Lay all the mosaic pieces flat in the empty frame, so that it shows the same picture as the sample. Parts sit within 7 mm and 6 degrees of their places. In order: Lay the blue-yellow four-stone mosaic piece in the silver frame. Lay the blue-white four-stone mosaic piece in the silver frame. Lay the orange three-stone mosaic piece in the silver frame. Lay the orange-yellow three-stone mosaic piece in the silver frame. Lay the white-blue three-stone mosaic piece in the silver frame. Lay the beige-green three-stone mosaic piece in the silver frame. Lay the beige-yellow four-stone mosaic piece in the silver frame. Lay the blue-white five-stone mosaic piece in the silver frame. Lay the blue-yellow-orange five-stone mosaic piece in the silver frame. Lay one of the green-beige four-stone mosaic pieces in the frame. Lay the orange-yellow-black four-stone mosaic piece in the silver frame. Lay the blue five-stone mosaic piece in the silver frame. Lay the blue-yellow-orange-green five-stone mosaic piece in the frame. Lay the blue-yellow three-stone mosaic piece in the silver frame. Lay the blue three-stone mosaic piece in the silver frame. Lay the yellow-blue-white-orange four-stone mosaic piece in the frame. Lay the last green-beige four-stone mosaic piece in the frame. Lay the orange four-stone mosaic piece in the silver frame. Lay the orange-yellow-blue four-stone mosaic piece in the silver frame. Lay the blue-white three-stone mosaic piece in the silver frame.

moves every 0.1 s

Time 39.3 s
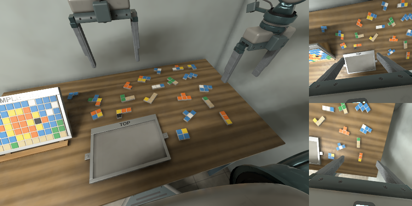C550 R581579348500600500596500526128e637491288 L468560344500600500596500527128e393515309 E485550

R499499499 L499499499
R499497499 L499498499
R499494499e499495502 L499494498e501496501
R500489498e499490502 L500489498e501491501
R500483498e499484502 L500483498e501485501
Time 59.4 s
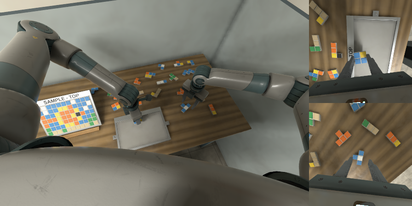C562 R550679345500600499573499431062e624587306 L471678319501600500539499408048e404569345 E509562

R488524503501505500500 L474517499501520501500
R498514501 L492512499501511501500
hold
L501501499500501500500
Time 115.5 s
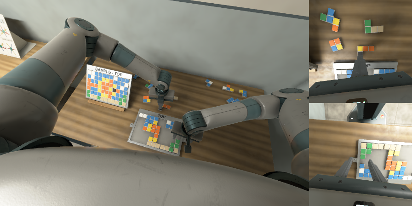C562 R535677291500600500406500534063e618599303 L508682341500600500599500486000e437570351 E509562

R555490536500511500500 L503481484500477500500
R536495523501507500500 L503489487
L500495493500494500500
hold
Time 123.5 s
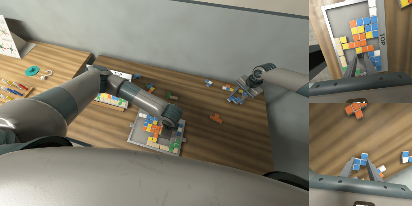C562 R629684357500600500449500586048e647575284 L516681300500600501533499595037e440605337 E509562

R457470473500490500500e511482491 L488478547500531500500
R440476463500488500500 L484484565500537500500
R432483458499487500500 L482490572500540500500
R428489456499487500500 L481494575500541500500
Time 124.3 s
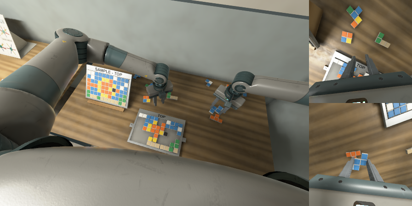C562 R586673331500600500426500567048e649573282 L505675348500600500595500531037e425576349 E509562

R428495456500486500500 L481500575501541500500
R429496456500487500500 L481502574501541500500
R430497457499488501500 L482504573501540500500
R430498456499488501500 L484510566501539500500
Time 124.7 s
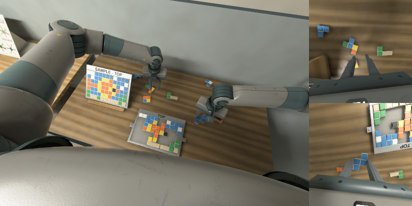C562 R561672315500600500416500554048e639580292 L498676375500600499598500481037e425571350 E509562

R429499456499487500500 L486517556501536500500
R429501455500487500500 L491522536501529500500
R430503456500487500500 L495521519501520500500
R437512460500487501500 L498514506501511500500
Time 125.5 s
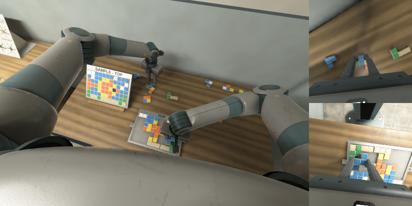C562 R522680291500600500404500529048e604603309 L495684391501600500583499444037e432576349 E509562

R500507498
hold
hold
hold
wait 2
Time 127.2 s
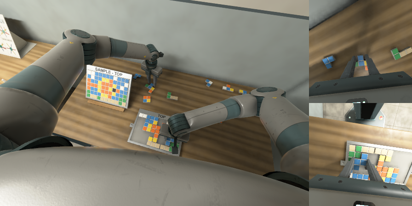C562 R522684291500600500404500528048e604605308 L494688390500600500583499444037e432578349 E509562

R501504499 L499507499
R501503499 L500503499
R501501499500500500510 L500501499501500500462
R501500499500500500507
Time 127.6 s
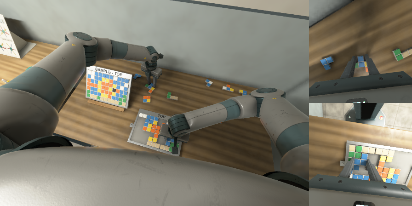C562 R522685291500600500404500528050e604605307 L494690390500600500583500444036e433580348 E509562

hold
hold
R500498499 L500498499
R500494499 L500493499
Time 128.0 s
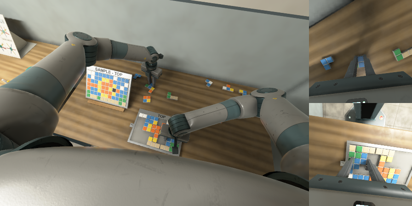C562 R522685291500600500404500528055e604605307 L494690390500600500583500444023e432580348 E509562

R500488499500501500500 L500488499
R504482501500506500500 L500483498500497500500
R511479506500513500483 L499479496500492500500
R528480516500524500500 L498474487499485500500
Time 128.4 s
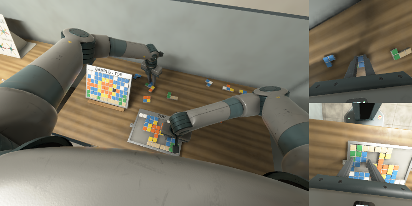C562 R524680291500600500406500534043e606603307 L494685390500600501585500448023e431577349 E509562

R546483526500534500500 L497471477499480500500
R561487533500541500500 L495474465499476500500
R567490536500544500500 L493482456500474500500
R569493538500544499500 L492488450500474500500e478492498
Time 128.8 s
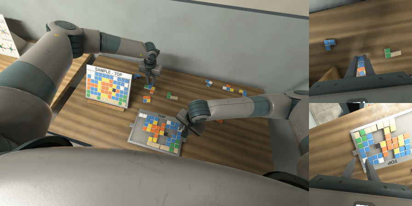C562 R543675302499600499431500573038e627596297 L493676380500600501596500473023e422571350 E509562

R569494539500544499500 L492492447499474500500e480496497
R569495540501544499500 L492494447499473500500e482500496
R569495539501545499500 L491496448499473500500e483504495
R569495539501545499500 L492497448499473500500
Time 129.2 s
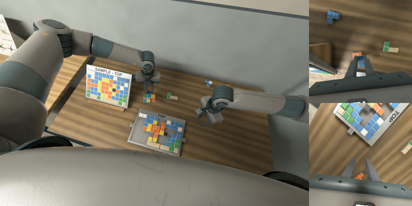C562 R567673317500600499480500598038e643587283 L490674361500600501600500505023e414570348 E509562

R569496539500544499500e523480475 L491498448499473500500
R569496539501544500500e518482479 L492498447499473500500
R569496539501544499500e514485484 L492498448499474500500
R568497539501545499500e510489488 L492498447499474500500
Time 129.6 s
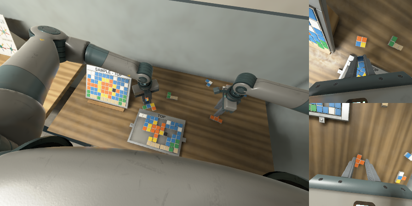C562 R592672331500600500534501594038e651580274 L487674343500600501593500537023e409574346 E509562

R568497539500544499500 L491499447500474500500
R569498539500544499500 L491499448500473499500
R568498539501544499500 L491500448500473499500
R568499539501544499500 L491501448499473500500
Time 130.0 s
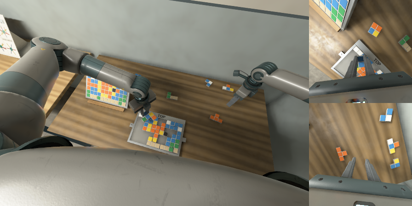C561 R617672346499600499579501562038e652578273 L484674325500600501576499565023e405582342 E509562

R568501538501544499500 L492502447499473500500
R568504539501544499500 L492503448499473500500
R566508538501544499500 L492506449499474500500e499533483
R556518533500542499500 L492513457500475500500e499533482
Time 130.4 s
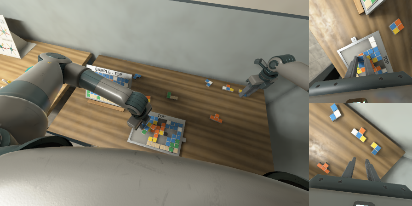C561 R642673360499600500599501511038e649580279 L482675306500600500550500586023e404594336 E509562

R544527525500538499500 L494518466500477500500
R526530515500529498500 L496519478500483500500
R511526506501519498500 L498515488500489499500
R501516501501510498500 L498509495500494499500
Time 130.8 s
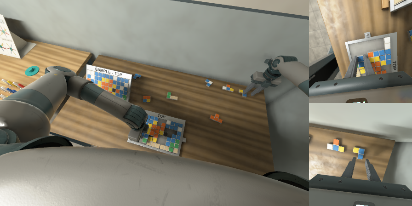C562 R654683367499600500596501472038e640585288 L481681297499600500530500596023e404603330 E509562

hold
hold
hold
hold
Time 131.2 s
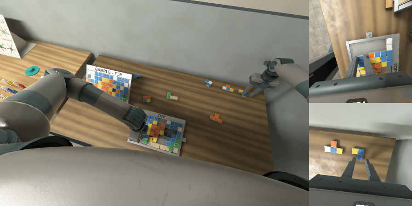C561 R654685367500600500595500468038e640587288 L480682297500600500527500596023e403604329 E509562

hold
R498498499 L499500500
hold
R498498499
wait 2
R498501501 L498500499
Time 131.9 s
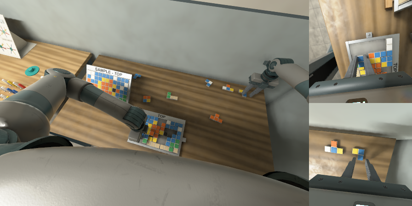C561 R654685367500600500595500469038e640587288 L480682297500600500527500596023e403604329 E509562

R498504502 L497502498
R498508502 L497505498
R498510500 L498508498
R498509499 L499509499
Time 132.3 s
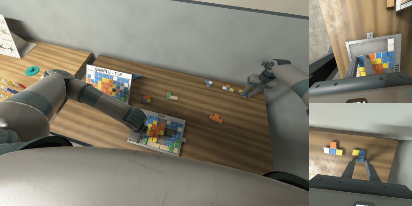C562 R653688368500600500595500469038e638588290 L480685296500600500527500596023e403605329 E509562

R499506499 L500509499
hold
R499500499500500500462 L500503499500500500510
L500500499500500500507
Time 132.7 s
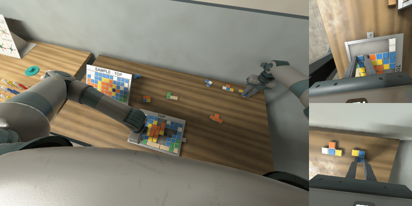C561 R653689368500600500595500469023e637589290 L480687297500600500527500596032e403606328 E509562

hold
hold
R499498499
R499493499e500495503 L499494499
R499487499500499500500 L499488500
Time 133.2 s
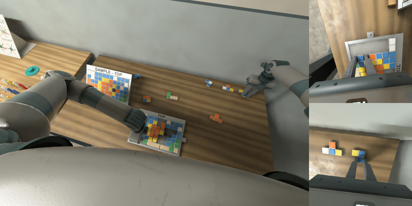C562 R653689368500600500595500469022e637589290 L480686296500600500527500596030e403606328 E509562

R498479499500497500500 L499481502
R493473496500493500500 L500476508500500500533
R476470491500488500500 L501476527500501500500
R457470485500483500500 L503478547500502500500e496464520
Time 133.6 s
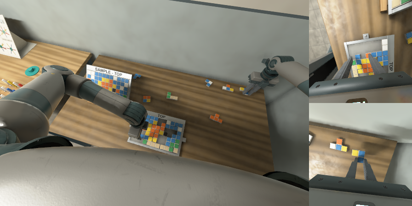C562 R651681367500600500597500476022e642584287 L480679300500600500528500596063e402602331 E509562

R440476479500480500500 L504484566501502500500
R430482476500479501500 L505488574500502500500
R425488473499478501500e507496491 L506493578500502500500
R424491473499477501500e502498498 L506495580500502500500
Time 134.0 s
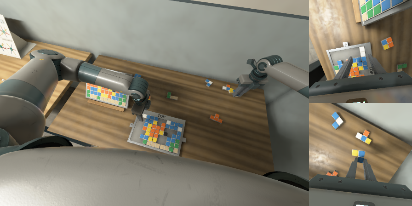C561 R625674358501600501600499505022e648581279 L483674329499600499530501595063e401589337 E509562

R424492473499477501500e498501503 L506496580501503500500
R424493473499477501500e494505507 L505496580
R424494473499477501500e490507512 L504497579501502499500
R423495473499477501500 L502497580501502500500
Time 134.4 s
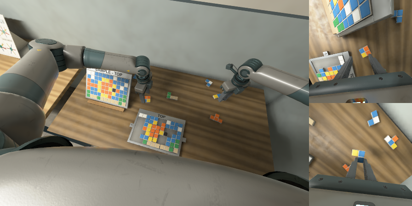C562 R599672349500600500595499533022e647582280 L485674357499600499533501594063e405581342 E509562

R423495473499477501500 L499498580501503500500
R424496473500478500500 L495497580
R425496473500478500500 L488498578501502500500
R424496474500477501500e470514531 L481498576501502500500
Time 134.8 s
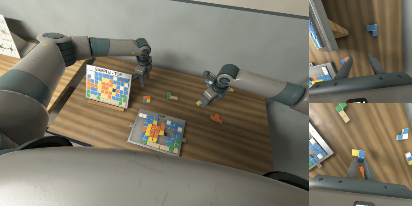C562 R572671339501600501582499557022e640587288 L483673386499600499536501593063e412578345 E509562

R425496473499477501500e465514534 L466499569501503500500
R425497474499477501500e460515535 L454503560
R425498474500478500500e455517535 L450514546502502500500
R424499473500478500500e449518535 L456526533502502500500
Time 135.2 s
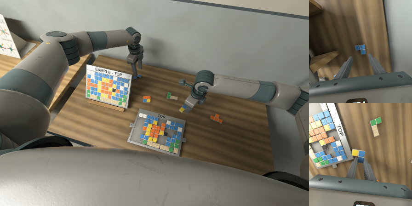C562 R545670330500600500563500578022e627592299 L468675407500600499538501592063e416578346 E509562

R425502473500478500500e444518534 L471531518
R427506473499477501500 L486527507
R437516477500478501500 L496517500501501501500
R449526481500480501500 L499508498
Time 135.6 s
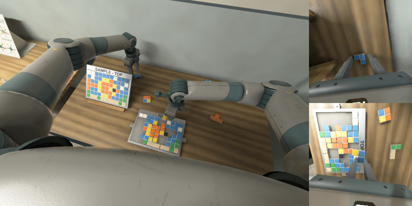C562 R521674321500600500539500592022e607599310 L463684410500600500540500592063e419583345 E509562

R469529487500485501500
R485525494500490501500
R496515498
R500507499
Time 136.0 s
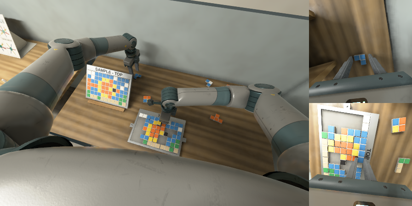C562 R515682319500600499528501596022e599604311 L463685410500600500540500592063e419583345 E509562

R501501499501499500500
hold
hold
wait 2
R501499499 L501498498
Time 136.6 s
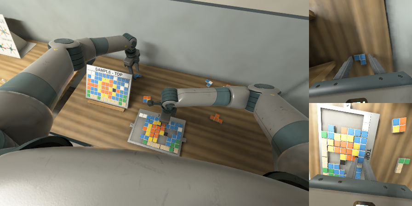C562 R515682319500600500527500596022e599604311 L463685410499600500540500592063e419583345 E509562

R502499499
hold
hold
hold
R501500499 L500501497
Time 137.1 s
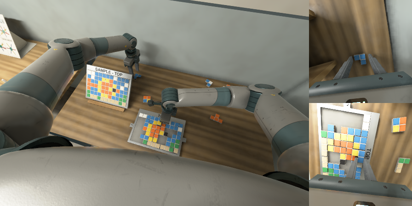C562 R515682319500600500527500596022e599604311 L463685410499600500540500592063e419583345 E509562

R502501499 L499505495500499500500
R502503499 L499509495
R501504499 L499511496500499500500
R501505499 L500509498
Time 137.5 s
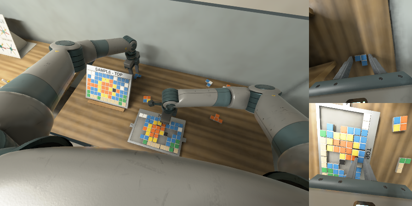C562 R516684319500600500527500596022e599604310 L463688409500600500539500592063e419585344 E509562

R500505499 L500507499
hold
R500501499500500500510 L501501498500500500460
R500500499500500500507 L500499498500500500460
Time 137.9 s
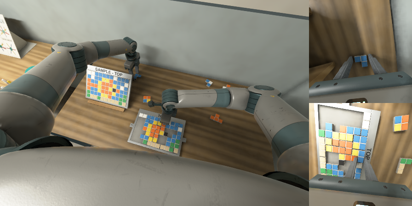C562 R516685319500600500527500596033e599605310 L463690409500600500539500592049e420586344 E509562

L500499498500500500460
L500498499500500500490
R501498498 L500497499500500500490
R501494498 L500493499500500500490
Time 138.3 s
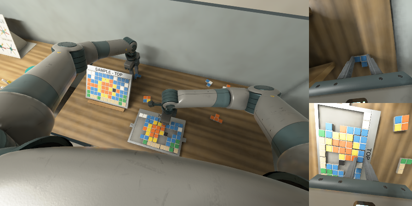C562 R516685319500600500527500596029e599605310 L463690409500600500539500592048e420586344 E509562

R501488499500501500500 L500487499
R504481502500504500500 L501479498
R511477506500508500540 L504472496500499500500
R530478515500515500540 L516465488
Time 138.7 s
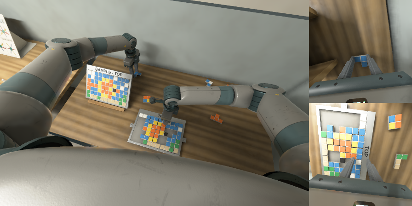C562 R518679321500600500533500594062e601603310 L464682409500600500538500592048e417583345 E509562

R550483525500521500540 L531462477500498500500
R566488533500525500518e551479481 L545469464500498500500
R572491536500527500500e551478478 L549480451500498500500
R574493538500528500500e547479476 L542489439499498500500
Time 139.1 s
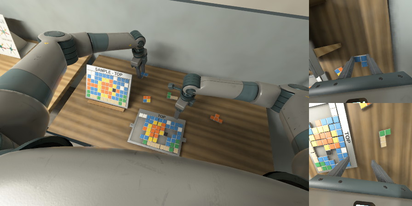C562 R537675331500600500557500582088e617596305 L476673398499600501536500593048e415577346 E509562

R573494538500528500500e541481476 L528494430499498500500
R572495538501528500500 L514496424499498499500
R572496538501528499500 L505498420499498499500
R573497538501528499500 L498498419499498499500
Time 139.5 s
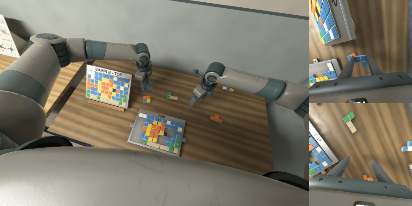C562 R563673345499600500581501558088e631590296 L484672373500600501534499594048e408578344 E509562

R573497538500527499500 L494499419499498500500
R573497538500527499500 L492500420499498500500e481508490
R573498539501527499500 L490501420499498500500
R573499538501528499500 L489501421499498500500
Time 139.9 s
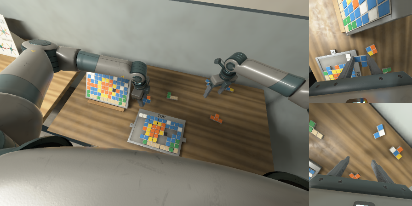C562 R593673361500600499597500523088e637586291 L481671341500600501531499595048e400581340 E509562

R573500538501528499500e501492504 L487502420498498500500
R573501538501528499500 L488503421499498500500
R570505538501527499500 L488506423499497500500
R561516533501526499500 L490514431
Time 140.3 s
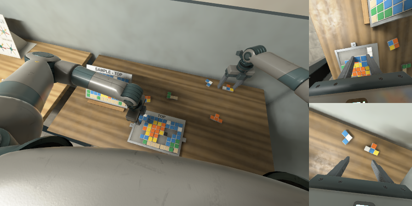C562 R618674375499600499599501489088e637584294 L477673314500600501529499596048e397589335 E509562

R550525526501524499500 L491522443499498500500e502531484
R531528516501518499500 L494525463
R514524508501512499500 L497522481
R503516502 L498514493
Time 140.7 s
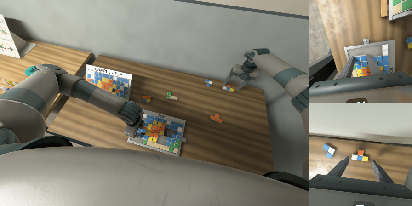C562 R629683381499600500595501468088e629588299 L476681301500600500527500596048e397599330 E509562

hold
hold
R498498499500500499500
hold
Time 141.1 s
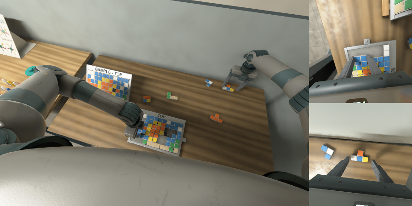C562 R629684381500600500594500467088e629589300 L476682301500600500527500596048e397600329 E509562

hold
R499499499
hold
hold
hold
L499500500
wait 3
R498501500 L498500498
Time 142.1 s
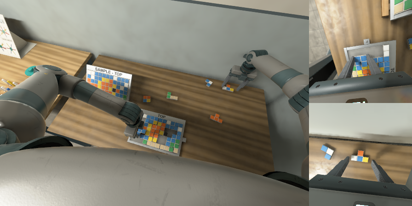C562 R629684381500600500594500467088e628589300 L475682302500600500527500596048e397600329 E509562

R498504501 L497501498
R498508501 L497505498
R499510500 L498508499
R499510499 L500510499
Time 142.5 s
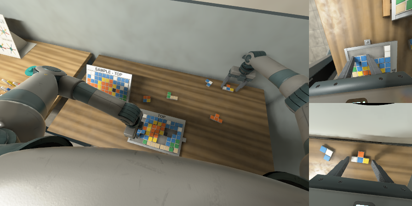C562 R629687382500600500594500467088e626590301 L475684301500600500527500596048e396600328 E509562

R499507499 L501509499
L501506499
R499500499500500500460 L500502499500499500510
R499499499500500500460 L500500499500499500507
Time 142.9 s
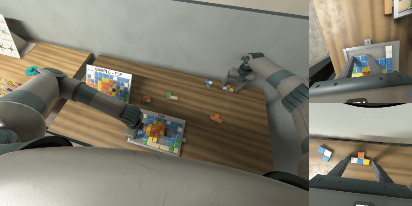C562 R629689382500600500594500467086e625591301 L475687301500600500527500596056e397602328 E509562

R499499499500500500460
R499499499501500500490 L499500499
R499498499501500500490 L499499499
R499493498500500500490 L499494499
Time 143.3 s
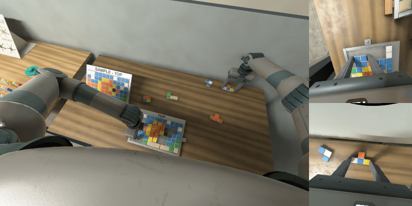C562 R629689382500600500594500467073e625591301 L475687301500600500527500596055e397602328 E509562

R499487498500499500500 L500488499500501500500
R498479498500493500500 L501480501501505500500
R495474495500486500500 L504475506501511500483
R481471487500475500500e520484489 L516475522500520500500e518471525
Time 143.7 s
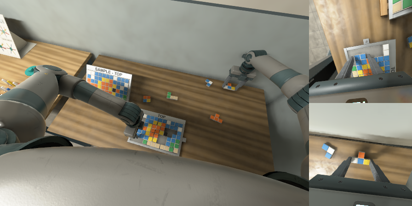C562 R629685381500600500596500471073e629589299 L476682301500600500530500595054e398599330 E509562

R467471476500466500500 L528479539500527500500e528463533
R453476465500458500500 L539485555500532500500
R444483458499454501500 L544491563500535500500
R439488454499451501500 L547494567500537500500
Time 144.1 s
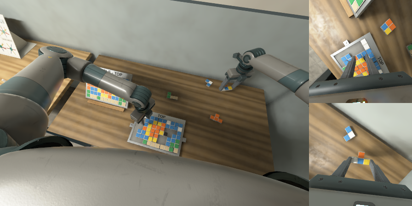C562 R614675371501600501598499521073e638584292 L488675319500600500564500577038e409586341 E509562

R436491452498450501500 L548496568500538500500
R435493452499450501500 L548498568501538500500
R435494453499451501500e500499500 L548499568501538499500
R435495453499451500500e496499506 L548501568501539499500
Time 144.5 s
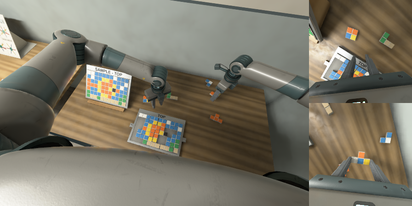C562 R595673357500600501573499568073e641584288 L503675341499600499589501545038e426577349 E509562

R435495453499450500500 L547503568501539499500
R434496453499450500500 L543510562501537500500
R435496454499450501500 L538517554501534499500
R435497453499451501500 L526522537501527499500
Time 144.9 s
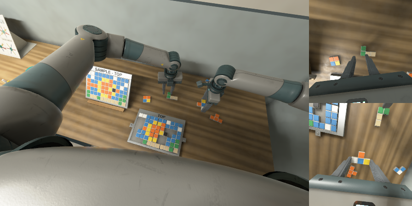C562 R569672338500600501513499599073e638585291 L521678367499600499600500495038e445576350 E509562

R435497453499451501500 L513522520501519499500
R435498453499451500500 L503516507502510500500
R435499454500451500500e462509533
R436501454500451500500 L498503499
